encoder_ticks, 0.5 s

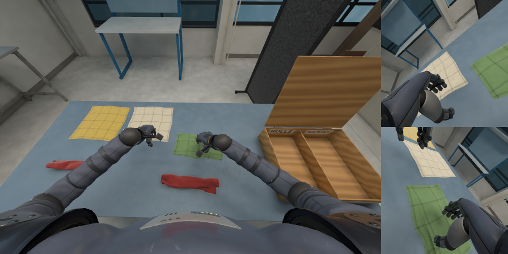R joints 19 29 -51 108 18 -62 26, 457 -68 60, 0 -1 -100, 87 50 0, 55, tips 15 12 124, 21 82 126, 4 82 126, -13 82 122, -28 84 109. L joints 13 41 -36 118 15 -74 46, 473 208 113, 0 0 -100, -100 1 0, 52, tips 15 -14 124, 21 -80 125, 4 -81 125, -13 -81 122, -28 -83 109. Torso joints 834. Base. Head 0 54. Camera 123 0 715, 58 0 -81, 0 -100 0
2268,2383,1464,3272,2249,1340,2348,55,15,12,124,21,82,126,4,82,126,-13,82,122,-28,84,109,2196,2517,1639,3393,2223,1210,2574,52,15,-14,124,21,-80,125,4,-81,125,-13,-81,122,-28,-83,109,834,0,0,2048,2048,2666

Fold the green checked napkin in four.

2394,2419,1400,3186,2531,1431,2055,59,15,10,124,21,84,126,4,83,126,-13,84,122,-27,87,109,2196,2517,1639,3392,2223,1210,2573,52,15,-14,124,21,-80,125,4,-81,125,-13,-80,122,-28,-83,109,834,0,0,2048,2047,2666
